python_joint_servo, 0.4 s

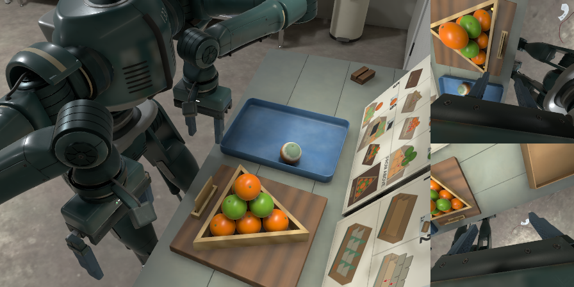R joints 101 81 -73 116 -75 114 -141, 342 -377 278, 0 0 -100, 0 -100 0, 110. L joints 99 6 -85 114 -80 92 23, 280 -48 197, 0 0 -100, -100 -7 0, 54. Torso joints 385. Base. Camera 648 -583 781, -39 61 -69, 86 50 -5
right.servo_j([1.765, 1.407, -1.276, 2.021, -1.313, 1.989, -2.467])
right.gripper.move(0.110)
left.servo_j([1.724, 0.107, -1.475, 1.990, -1.388, 1.608, 0.393])
left.gripper.move(0.054)
torso.move(0.385)
base.move(0.000, 0.000, 0.000)

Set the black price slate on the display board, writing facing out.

left.servo_j([1.771, 0.285, -1.376, 2.175, -1.266, 1.665, 0.422])
left.gripper.move(0.080)
